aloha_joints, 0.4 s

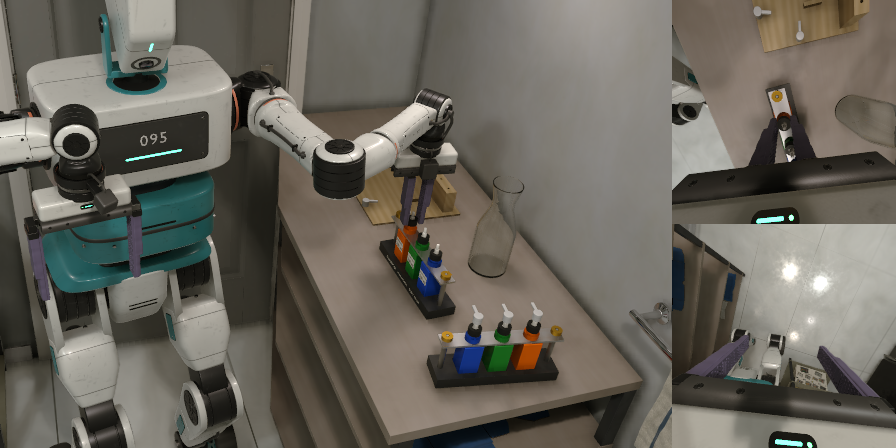R joints 121 47 -91 121 -61 97 -104, 332 -168 257, 0 0 -100, 0 -100 0, 128. L joints 94 -3 87 120 85 91 48, 240 522 127, 1 0 -100, 25 97 1, 23. Torso joints 326. Base. Camera 1310 -381 1088, -67 45 -58, 49 87 10
[1.649, -0.049, 1.515, 2.099, 1.481, 1.582, 0.830, 0.18, 2.106, 0.813, -1.590, 2.119, -1.061, 1.690, -1.807, 1.00, 0.326, 0.000, 0.000, 0.000]

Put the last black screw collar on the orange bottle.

[1.698, -0.042, 1.551, 2.094, 1.458, 1.534, -0.127, 0.13, 2.107, 0.811, -1.590, 2.118, -1.061, 1.690, -1.807, 1.00, 0.326, 0.000, 0.000, 0.000]
